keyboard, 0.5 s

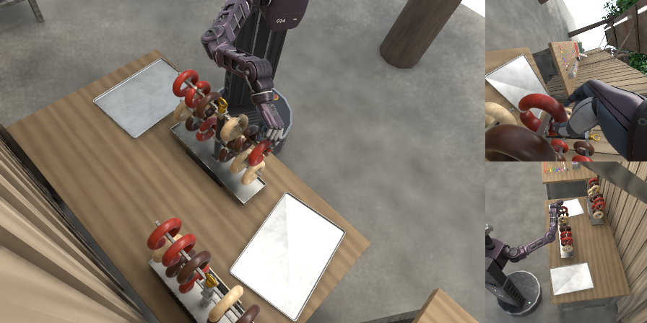R 166 832 555, -23 85 -47, 76 -15 -64, 22, tips 13 16 105, 13 63 105, 5 36 62, -8 34 56, -18 33 50. Base. Camera 1158, 10 86 50, 99 -12 0

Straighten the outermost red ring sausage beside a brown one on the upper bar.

> a1 f5 s3 x6 thumb 0 7 0 index 0 -4 1
